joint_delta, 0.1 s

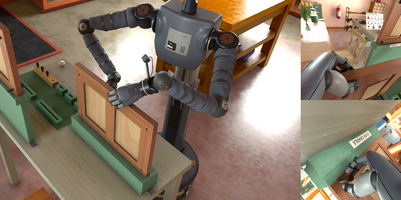R joints 56 61 -121 117 -62 -60 22, 469 -242 103, 96 -26 0, 25 91 -35, 23, tips 15 28 125, 24 65 125, 6 66 125, -10 40 59, -22 40 54. L joints 62 19 -41 90 69 -67 45, 599 -40 380, -20 -68 -70, -94 33 -6, 18, tips 17 -31 124, 22 -64 126, 5 -63 124, -12 -62 121, -26 -60 108. Torso joints 835. Base. Camera 1399 510 1194, -69 -33 -65, -51 86 10

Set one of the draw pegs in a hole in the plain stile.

R500500500499500501501501t500499500i500500500m500500500r500500503l500501504 L500499498498497500502485t501468486i498519494m500508496r500505498l500501500
